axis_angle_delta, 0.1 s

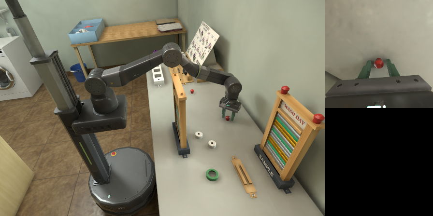R 787 -131 21, 0 0 -100, -70 71 0, 44. Base. Camera 358 -955 814, 4 78 -62, 99 -12 -9

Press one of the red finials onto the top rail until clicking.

position: 0.0 0.0 0.0; gripper: 0.4
base: 0.0 0.0 0.0
